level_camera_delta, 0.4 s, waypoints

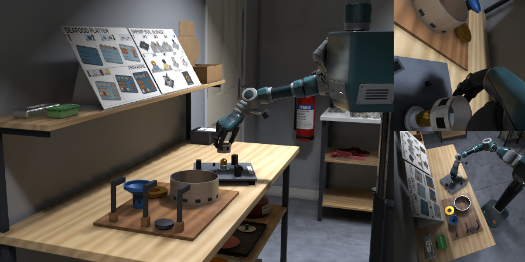R 111 435 1961, -26 94 20, -69 -3 -72, 49, tips 15 15 124, 24 79 126, 6 79 125, -10 43 56, -22 41 51. Base. Camera 1390, 0 19 98, 100 0 0

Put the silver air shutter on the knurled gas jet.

R500545500500500499486t501518497i498491499m500491498r500500500l500500500 B500500500
